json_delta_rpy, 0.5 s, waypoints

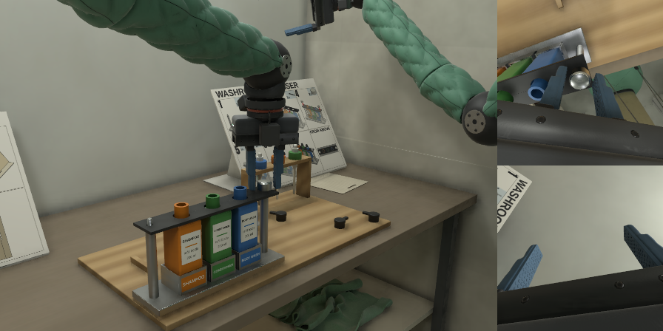R 937 -290 467, 60 76 -25, -18 44 88, 110. L 610 126 163, -1 0 -100, -55 -83 0, 35. Base. Camera 7 753 444, 69 -67 -28, -70 -72 0

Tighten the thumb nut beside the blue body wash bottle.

{"right": {"position": {"x": -0.1, "y": 0.5, "z": 0.3}}, "left": {"position": {"x": 0.1, "y": -0.2, "z": 0.5}, "rotation": {"roll": 0.3, "pitch": -0.1, "yaw": 61.0}}}
